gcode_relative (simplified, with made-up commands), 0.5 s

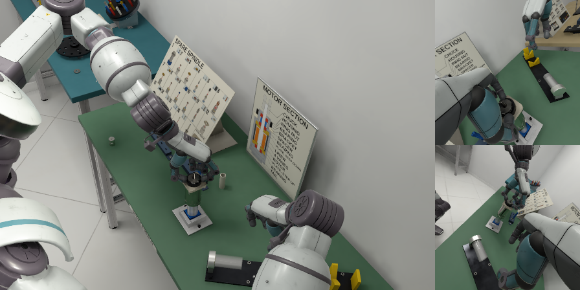R 639 -287 218, 0 1 -100, 4 100 1, 41, tips 22 15 146, 22 100 148, 9 54 93. L 592 -19 186, -6 -14 -99, -87 49 -2, 22, tips 26 -29 133, 25 -87 135, 9 -54 81. Base. Camera 162 -708 1143, 42 57 -70, 84 -54 7

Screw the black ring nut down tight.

T2 G91 G1 X-0.4 Y0.8 Z1.1 A0.2 B-0.3 C-6.7 S6.7
T2 M100 (middle) 0.0 -1.2 -1.0
